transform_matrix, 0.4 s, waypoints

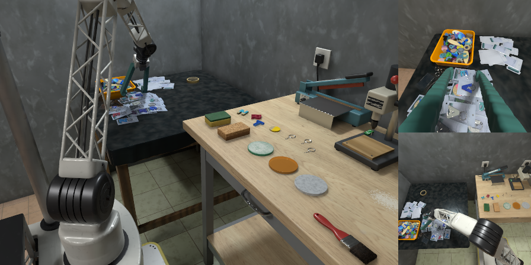R 484 949 805, -6 62 -78, 100 -1 -9, 100. Camera 70 -760 1421, 39 79 -47, 89 -46 -2
matrix: 0.058 0.996 -0.064 0.484 0.785 -0.005 0.619 0.949 0.616 -0.086 -0.783 0.805; gripper: 0.100

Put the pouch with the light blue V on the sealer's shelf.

matrix: 0.057 0.996 -0.064 0.483 0.786 -0.006 0.619 0.948 0.616 -0.086 -0.783 0.805; gripper: 0.116
